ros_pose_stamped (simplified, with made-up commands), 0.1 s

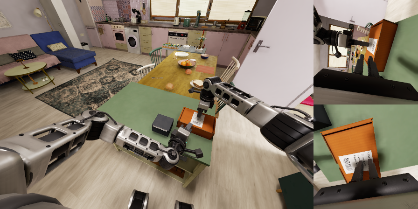R 581 -154 83, 0 0 -100, 96 -27 0, 16. L 453 -85 114, 88 -42 -21, -19 9 -98, 13. Base. Camera 122 16 551, 72 14 -68, 19 -98 0
right_pose: {position: {x: 0.5808, y: -0.1542, z: 0.0828}, orientation: {x: -0.796, y: -0.605, z: 0.000, w: 0.001}}
right_gripper: {position: 0.0156}
left_pose: {position: {x: 0.4531, y: -0.0853, z: 0.1136}, orientation: {x: -0.416, y: 0.657, z: -0.532, w: 0.336}}
left_gripper: {position: 0.0131}
base: {forward: 0.0000, left: 0.0000, turn_left: 0.000}

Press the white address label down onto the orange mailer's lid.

right_pose: {position: {x: 0.5630, y: -0.1491, z: 0.0952}, orientation: {x: -0.796, y: -0.605, z: 0.000, w: 0.000}}
right_gripper: {position: 0.0157}
left_pose: {position: {x: 0.4628, y: -0.0489, z: 0.1370}, orientation: {x: -0.375, y: 0.681, z: -0.551, w: 0.303}}
base: {forward: 0.0001, left: -0.0001, turn_left: 0.000}
